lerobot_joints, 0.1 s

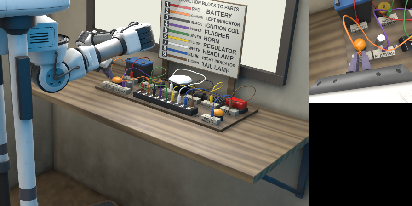R joints -4 102 -103 104 58 -75 96, 667 452 74, 59 22 -77, 34 -94 0, 10. Torso joints 628. Base. Camera -218 -1372 727, 49 80 -36, 86 -51 5
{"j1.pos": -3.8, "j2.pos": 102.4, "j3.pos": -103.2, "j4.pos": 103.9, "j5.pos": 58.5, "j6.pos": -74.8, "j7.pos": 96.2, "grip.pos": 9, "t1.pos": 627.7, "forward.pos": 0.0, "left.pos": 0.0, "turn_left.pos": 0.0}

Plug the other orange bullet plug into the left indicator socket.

{"j1.pos": -3.9, "j2.pos": 101.9, "j3.pos": -103.8, "j4.pos": 104.1, "j5.pos": 57.3, "j6.pos": -74.6, "j7.pos": 96.3, "grip.pos": 0, "t1.pos": 627.7, "forward.pos": 0.1, "left.pos": 0.0, "turn_left.pos": 0.0}
